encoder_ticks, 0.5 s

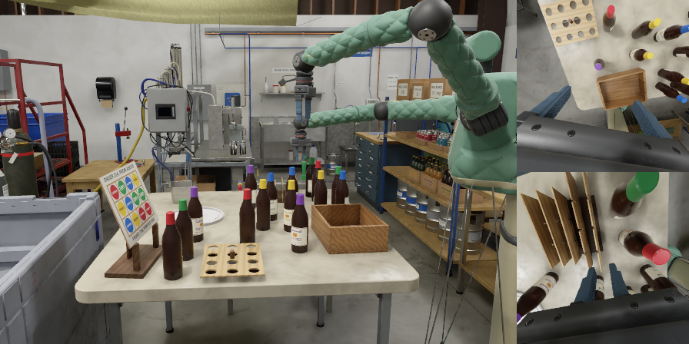R joints 86 39 -92 77 -92 84 -76, 937 -276 252, -1 0 -100, -91 -40 1, 24. L joints -29 130 30 104 122 -77 31, 728 420 544, 0 0 -100, 0 -100 0, 110. Torso joints 922. Base. Camera 280 2020 667, 36 -91 -20, -93 -37 -1
3025,2495,997,2929,1000,3006,1189,24,1714,3525,2394,3237,3434,1174,2404,110,922,0,0,2048

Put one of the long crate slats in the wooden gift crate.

2998,2473,992,2878,985,2977,1207,24,1716,3523,2393,3238,3434,1173,2405,110,922,0,0,2048
